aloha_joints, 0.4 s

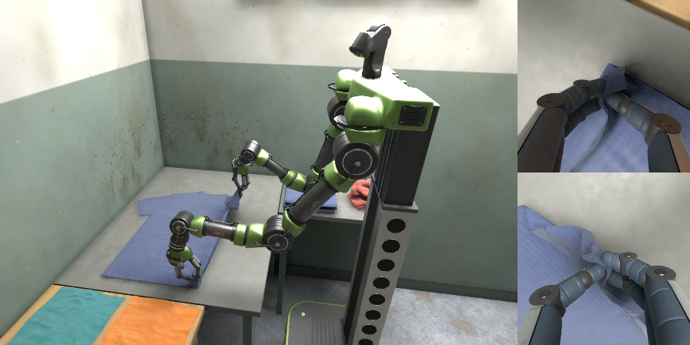R joints -3 7 119 -21 -91 -153, 523 -241 966, 0 0 -100, -85 53 0, 0, tips 0 -6 144, 12 6 145, -12 8 146. L joints 1 28 70 -13 -84 -163, 599 257 849, -42 -1 -91, 84 36 -40, 0, tips 0 10 145, 12 -4 147, -12 -8 147. Torso joints 648. Base. Camera 235 1102 1760, 13 -88 -46, -99 -15 2
[0.021, 0.480, 1.217, -0.226, -1.465, -2.845, 0.00, 0.000, 0.010, 0.145, 0.012, -0.004, 0.147, -0.012, -0.008, 0.147, -0.045, 0.117, 2.076, -0.374, -1.589, -2.663, 0.00, 0.000, -0.006, 0.144, 0.012, 0.006, 0.145, -0.012, 0.008, 0.146, 0.648, 0.000, 0.000, 0.000]

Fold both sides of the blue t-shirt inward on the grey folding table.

[0.022, 0.480, 1.216, -0.226, -1.464, -2.846, 0.00, 0.000, -0.021, 0.126, 0.012, 0.021, 0.132, -0.012, 0.017, 0.133, -0.046, 0.065, 2.109, -0.375, -1.573, -2.656, 0.00, 0.000, 0.021, 0.126, 0.012, -0.016, 0.133, -0.012, -0.015, 0.133, 0.648, 0.000, 0.000, 0.000]
